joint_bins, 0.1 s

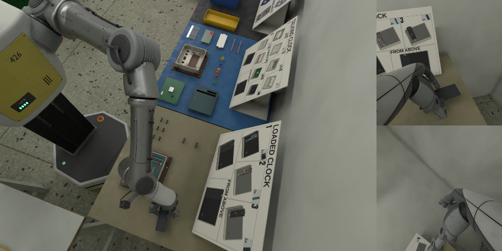R joints 160 32 130 144 -55 -80 -61, 485 -343 1196, 80 59 -14, 58 -81 -6, 104, tips 9 -10 133, 25 112 135, 7 113 135, -11 113 131. L joints 105 16 -114 74 -118 40 -46, 705 -131 828, 14 -44 -89, -95 -31 0, 15, tips 16 -28 123, 18 -72 124, 7 -47 73, -11 -45 65. Torso joints 635. Camera 733 -98 1585, -14 39 -91, 88 46 7

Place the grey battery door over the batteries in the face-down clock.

128 128 128 128 128 128 128 255 128 128 128 128 128 128 128 128 128 128 128 128 132 124 131 129 139 152 146 1 128 128 128 128 128 128 128 128 128 128 128 128 128
